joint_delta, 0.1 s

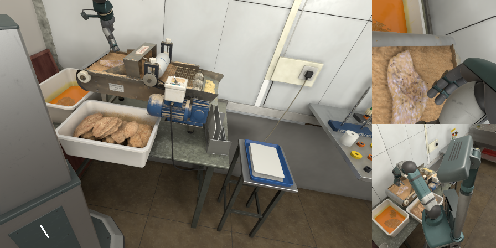R joints 63 34 97 27 -50, 301 -518 1127, -44 -15 -89, 86 -36 -36, 40, tips 16 20 124, 21 75 126, 4 74 125. Torso joints 815. Base. Camera -619 -56 1465, 53 -60 -60, -68 -72 12

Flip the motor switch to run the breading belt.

R512460486590556501t500500500i500500500m500500500 B500500500
